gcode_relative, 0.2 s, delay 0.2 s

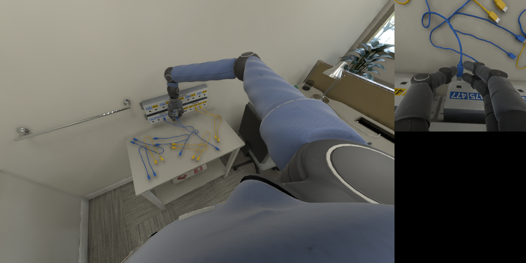R 879 -236 149, 5 1 -100, -2 100 1, 9, tips 0 -17 176, 15 15 178, -15 15 177. Base. Head -27 51. Camera 126 -41 910, 56 -28 -78, -45 -89 0

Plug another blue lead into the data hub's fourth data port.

G91 G1 X1.9 Y0.3 Z-1.1 A0.0 B0.0 C0.0 S0.0
M100 (thumb) 0.0 -4.2 1.2
M100 (index) 0.0 3.0 1.0
M100 (middle) 0.0 4.0 1.0
